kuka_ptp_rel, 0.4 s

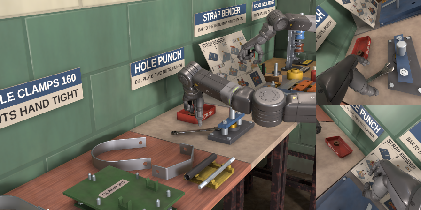R joints 142 59 -113 105 -91 72 -135, 530 -290 193, 0 0 -100, 100 0 0, 13, tips 17 27 106, 17 67 108, 6 44 74, -9 40 66, -21 39 59. L joints 97 16 -69 43 100 -83 -44, 651 95 63, -11 5 -99, -32 95 9, 85, tips 15 1 125, 24 -97 127, 6 -101 126, -10 -40 66, -21 -39 60. Torso joints 190. Base. Camera 250 1432 606, 37 -87 -33, -92 -38 -4

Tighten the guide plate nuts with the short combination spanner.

R: PTP_REL {A1 -0.05, A2 0.02, A3 -0.03, A4 0.01, A5 -0.03, A6 -0.05, A7 0.00}
R: GRIP(12.4)
L: PTP_REL {A1 -1.39, A2 1.00, A3 0.16, A4 1.42, A5 0.21, A6 2.12, A7 0.20}
L: GRIP(55.5)
L: SET_thumb({thumb_x 0.2, thumb_y -12.1, thumb_z 0.1})
L: SET_index({index_x -0.1, index_y 12.1, index_z 0.0})
L: SET_middle({middle_x -0.1, middle_y 14.3, middle_z 0.0})
